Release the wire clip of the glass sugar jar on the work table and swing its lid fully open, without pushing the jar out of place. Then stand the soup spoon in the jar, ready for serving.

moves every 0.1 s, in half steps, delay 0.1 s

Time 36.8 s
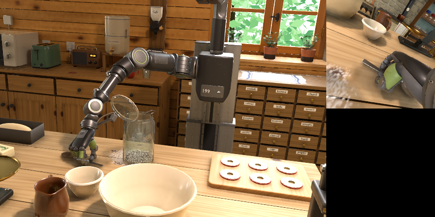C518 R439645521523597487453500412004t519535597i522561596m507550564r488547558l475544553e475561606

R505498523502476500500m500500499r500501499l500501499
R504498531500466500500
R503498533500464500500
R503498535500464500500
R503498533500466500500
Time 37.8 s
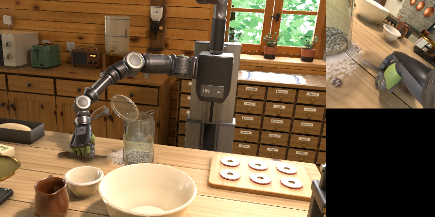C518 R440645533526597499495500400004t518535597i522561596m507550563r488547557l475545552e471567612

hold
Rt501502499i500498499
Rt501500500i500499500
Rt500499500i500501500
Rt500498500i500502500
Rt500497501i500503501
Rt500497501i500503501
Rt500495500i499508501m500500503r500499502l500500501
Rt500497500m500500505r500499504l500500503
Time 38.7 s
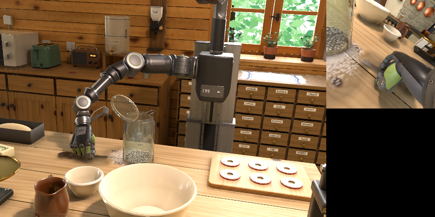C518 R440645533526597499495501400008t519532598i522564597m507550563r488547557l475545552e471567612

Rt500499499i499505500m500500506r500500503l500499502
Ri499502500m500500505r500500503l500498503
R510498499499500506500
R524498499500500514500r500500503l500500503
R536496499501500522500r500500502
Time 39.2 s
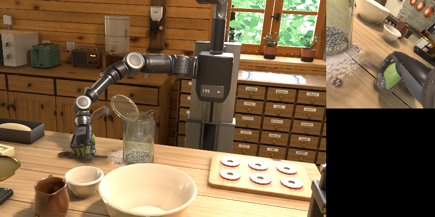C518 R440645533525597499495500400014t519530597i521571597m507550570r488547561l474543556e471566612

R545496498502500529500
R545496498502498529500
R538498499503498525500
R526498502501500518500
R514498502
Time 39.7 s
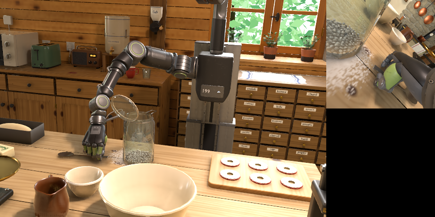C518 R450645533502600500495500400014t519530597i521571597m507550570r488547563l474544558e473553615

hold
hold
R506498503500492500500
R509498505500486500500
hold
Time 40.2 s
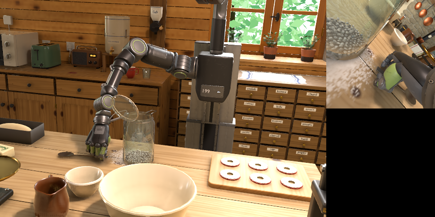C518 R451645533500600500498500400014t519530597i521571597m507550570r488547563l474544558e473553615

R503498505500496500500
hold
hold
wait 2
R502500500
R502502500
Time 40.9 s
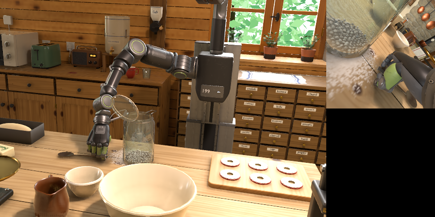C518 R451645533500600500501500400014t519530597i521571597m507550570r488547563l474544558e472553616

R502504500
R502504500t500504501i500495500
hold
Ri501495500
R502504502t500503500i501495499
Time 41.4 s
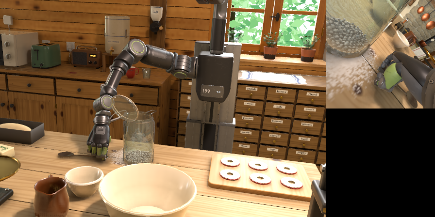C518 R452645533500600500501500400009t519532597i521567597m507550570r488547563l474544558e472554616

Ri501495499
Rt500502500i501495499
R502504500t500502501i501495499
Rt500499500i500499499
Rt500502499i500498498m500500499r500500499l500500499
R502506500t501505497i501496497m500500497r500500498l500500498
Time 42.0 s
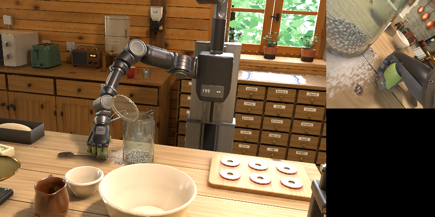C518 R451645534500600500501500400004t519535597i522561597m507550570r488547563l474544558e472554616

hold
Rt501506498i501494497m500500497r500500498l501500498
Rm500500497r500500498l501500498
Rr500500498
Rm500500497r500500498l500500498
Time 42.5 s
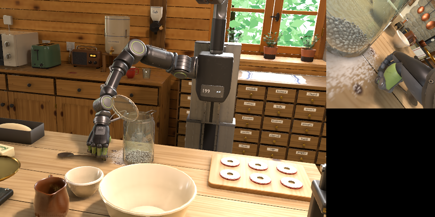C518 R451646534500600500501500400004t519535596i522561596m507550566r488547560l475544555e472554616

R502502500
R502496500t501506498m500500498r500500498l500500498
R502488500
R500478500m500500498r500500498
R498466502
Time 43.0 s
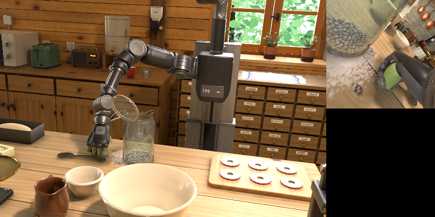C518 R451644533500600500501500400004t519535596i522561596m507550563r488547558l475544552e473552616

R492448503
R486432502
R478422501t501507497m500501500r500501499l500501500
R470420500
R462422499
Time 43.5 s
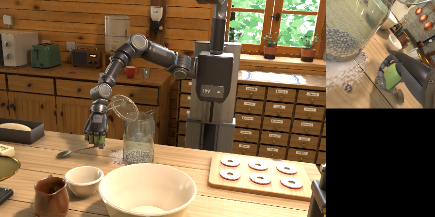C518 R448632534500600500501500400004t519535597i522561596m507550561r488547556l475544552e474547619

R454426500
R445432500
R441438500
R443446500
R449450501
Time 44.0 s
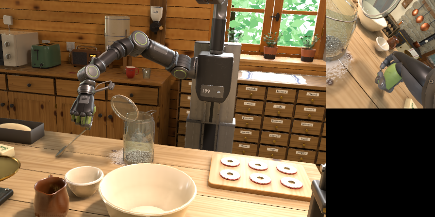C518 R436614533500600500501500400004t519535597i522561596m507551561r488548556l475545552e475545619

R462450501
R474446500
R490438501
R504430501500502500500
R526422500499514496500
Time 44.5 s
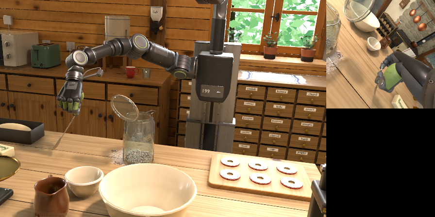C518 R426601533500600500501500400004t519535597i522561596m507551561r488548556l475545552e475547614

R545418498497526492500
R559414498497532490500
R565412497498534488500
R565412497498534488500
R563414497498534488500
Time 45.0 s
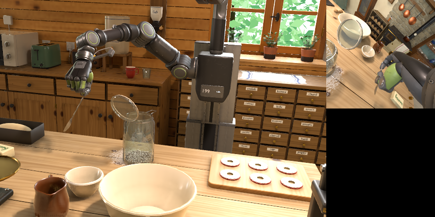C518 R437582532507600498481499402004t519535597i522561596m507551561r488548556l475545552e482533620

R567416497498534488500
R571420496496534487500
R577430495496534487500
R584442494495534489500e584452506
R590460494495534489500e619454488
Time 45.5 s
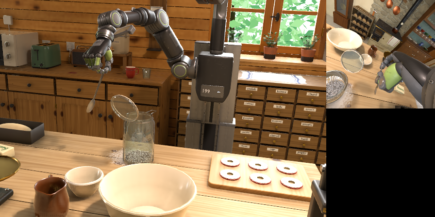C518 R454562531516598491453499412004t519535597i522561596m507551561r488548556l475545552e497519625

R592474495493532491500e643464474
R594484495493530491500e650482468
R592488493493528493500e639500471
R579494495495524493500e614512478
R561498496497518495500e583516483
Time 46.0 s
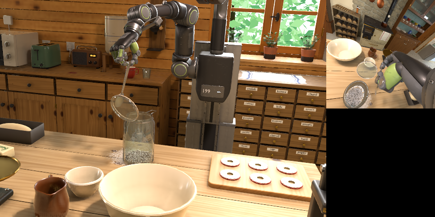C518 R478555529520596479429499430004t519535597i522561596m507551561r488548556l475545552e536513619

R537498497499510496500e548512491
R514500498498504498500
hold
Rt502507496i501495498r500501499l499501499
hold
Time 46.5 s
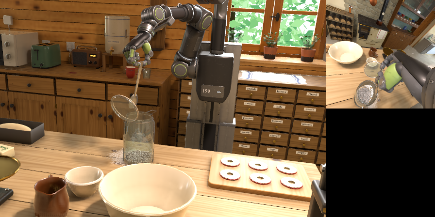C518 R484555528520595476424500435004t519535597i522561596m507551561r488548556l475545552e542514618

R508500497
R516508486498500498500t501508496i500494497
R523522477496500497500e496500497
R523540477496500497500e490498501
R516556484
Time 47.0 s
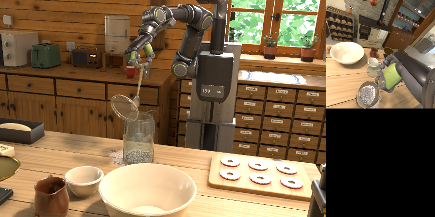C518 R487558525522594475424500435004t518535597i522561597m507551561r488548555l474546551e541514618

R509572495
R504584503
R499588508
R497588510
R494590513
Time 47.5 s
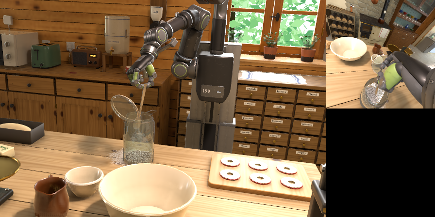C518 R488575524522594474424500435004t518535597i522561597m507551561r488548555l474546551e539514617

R496582514
R496566512
R499548508
R501534504
R502526502
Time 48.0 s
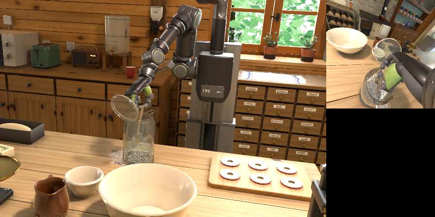C518 R486594527522594474424500435004t518535597i522561597m507551561r488548555l474546551e530514615

R502524500
R502522500
hold
hold
R504498503
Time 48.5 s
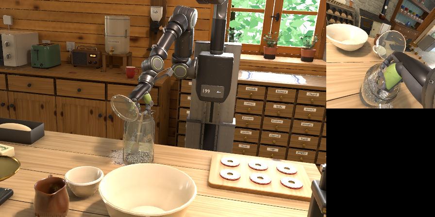C518 R486600527522594474424500435004t518535597i522561597m507551561r488548555l474546551e526515613

hold
hold
Rt502507497i501495498
Rt501503499i500498499
R502498500t500499500i500501500
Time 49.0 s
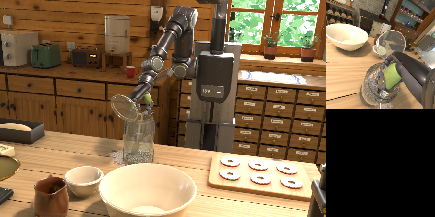C518 R486600527522594474424500435004t518535597i522561597m507551561r488548555l474546551e526515613

Rt500498500
Rt500498500i500502500
Rt500497500i500502500
Rt500495500i499505501m500500501r500500501l500500501
Rt500497500i499506501m500500504r500498503l500499503
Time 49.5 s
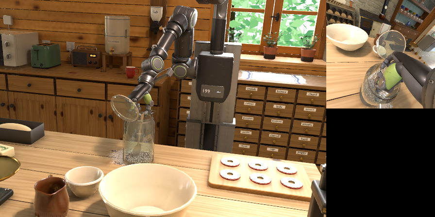C518 R486600527522594474424500435008t518533597i522563597m507551561r488548555l474546551e526515613

Rt500501500i499505500m500499506r500497504l500499502
Rt500502500m500499506r500499503l500499504
R502498500t500501500m500500504r500500505l500500504
R502484500m500500503l500500504
R502468500t500498500i500502500m500500502l500499503e523498505
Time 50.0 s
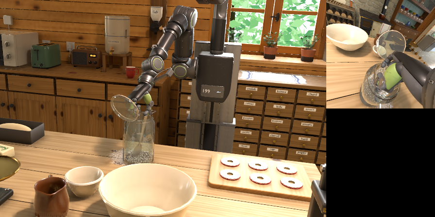C518 R486600527522594474424500435011t518532597i521569597m507550568r488546560l474544555e526515613

R497452504t500495501i500504500r500500502e531496510
R493444505t500498500i500502500e529496512
R478434511t500494500i499506500e518494517
R466430515t500497500i499502500e509494519
R452432524t500493501i499507500e493492519
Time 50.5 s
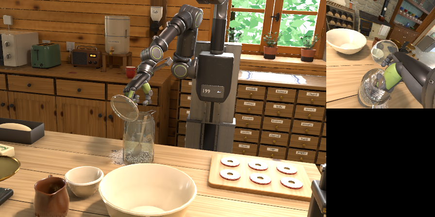C518 R484589528522594474424500435017t518528597i520573597m507550570r488546564l474543558e532513616

R442440528t500498500i500502500e481492518
R437446530t500494501i499507500e473494516
R438450528t500498500i500502500e472496514
R450460523500500500500t500493503i499506503e477498509
R465470517t498490509i497509509
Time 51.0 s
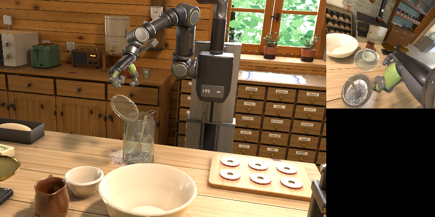C518 R468573535522594474424500435028t518521598i519580598m507550570r488546564l474543558e526512621

R483482508t498487514i498513513
Rt498482511i499514507
R502498500t500487506i501509501
hold
Ri500502500
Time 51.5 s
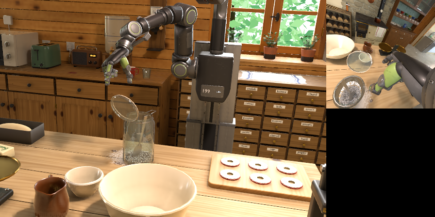C518 R465570537522594475424500435057t516501613i517598609m507550570r488546564l474543558e525512621

Rt500499500
hold
hold
hold
hold
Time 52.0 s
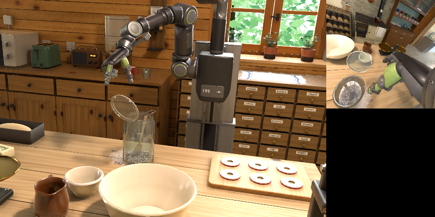C518 R465570537522594474424500435060t516498613i517600609m507550570r488546564l474543558e525512621

hold
hold
hold
hold
hold
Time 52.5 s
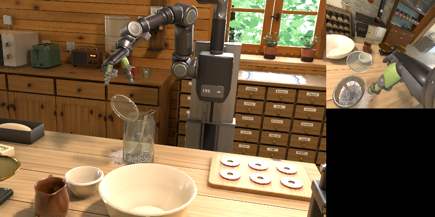C518 R465570537522594474424500435060t516498613i517600609m507550570r488546564l474543558e525512621

done
